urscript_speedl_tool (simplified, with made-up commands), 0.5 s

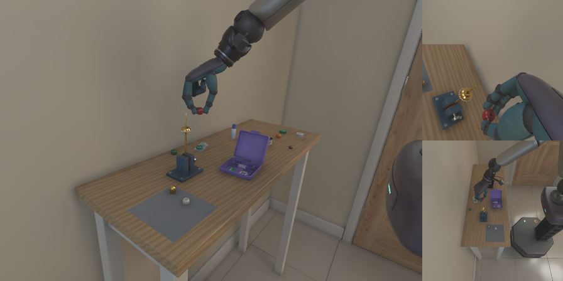R -24 146 627, 0 100 0, -100 0 1, 14, tips 15 31 124, 24 60 126, 6 59 125, -10 42 56, -22 41 51. Base. Camera 322, 2 35 94, 100 -5 0

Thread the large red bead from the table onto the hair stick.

speedl(in_tool([0.059, 0.044, -0.016, -0.01, 0.01, -0.02]), a=5)
rq_move(254)
set_thumb([0.000, 0.002, 0.000])
set_index([-0.001, -0.004, -0.002])
set_middle([0.000, -0.002, -0.002])
set_ring([0.001, 0.002, -0.002])
set_little([0.000, 0.000, 0.000])
set_base([0.000, 0.000, 0.000])
